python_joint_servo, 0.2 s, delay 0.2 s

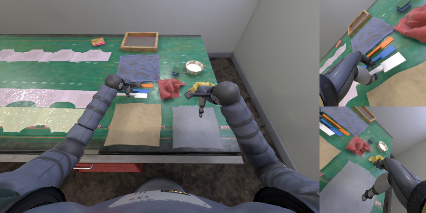R joints 20 27 -24 127 16 -99 34, 480 -181 1012, 0 0 -100, 100 0 0, 96, tips 15 -12 123, 21 106 124, 4 106 125, -13 107 122, -28 104 102. L joints 31 18 -27 84 15 -70 23, 634 182 907, 0 1 -100, -100 3 0, 13, tips 15 -31 124, 24 -59 126, 6 -59 125, -10 -42 56, -22 -42 51. Torso joints 803. Base. Head 0 55. Camera 123 0 1504, 57 0 -82, 0 -100 0
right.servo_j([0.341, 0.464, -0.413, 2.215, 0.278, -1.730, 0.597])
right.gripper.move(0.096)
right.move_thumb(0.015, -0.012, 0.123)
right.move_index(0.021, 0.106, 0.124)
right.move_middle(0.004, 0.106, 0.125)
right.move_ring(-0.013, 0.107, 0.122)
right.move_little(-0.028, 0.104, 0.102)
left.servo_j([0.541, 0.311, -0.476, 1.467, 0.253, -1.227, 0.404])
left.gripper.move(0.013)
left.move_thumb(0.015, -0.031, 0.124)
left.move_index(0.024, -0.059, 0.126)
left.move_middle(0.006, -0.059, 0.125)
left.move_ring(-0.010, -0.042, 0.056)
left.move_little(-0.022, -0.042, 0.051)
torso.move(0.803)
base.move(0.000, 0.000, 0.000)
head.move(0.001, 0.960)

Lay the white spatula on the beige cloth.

left.servo_j([0.405, 0.343, -0.478, 1.752, 0.194, -1.374, 0.497])
left.gripper.move(0.000)
left.move_thumb(0.017, -0.049, 0.119)
left.move_index(0.022, -0.050, 0.123)
left.move_middle(0.006, -0.052, 0.122)
left.move_ring(-0.011, -0.042, 0.056)
left.move_little(-0.021, -0.041, 0.052)
